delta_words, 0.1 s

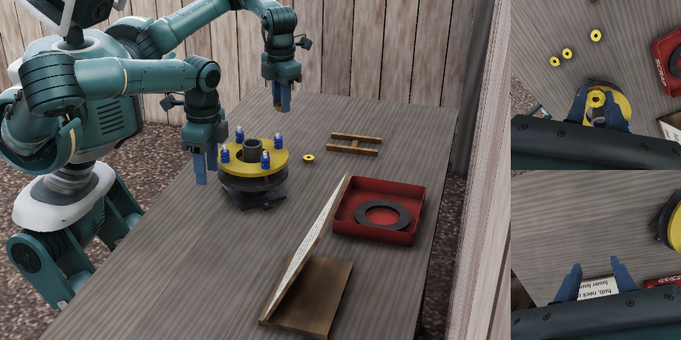R -115 686 1153, 0 100 0, 33 0 94, 46. L 44 696 1479, 1 100 1, 49 0 -87, 27. Base. Camera 898, -1 51 86, 100 3 0

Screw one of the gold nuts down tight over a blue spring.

R right 0 L left 14 near 51 tipnear 1 ccw 12 close 26 B500500500
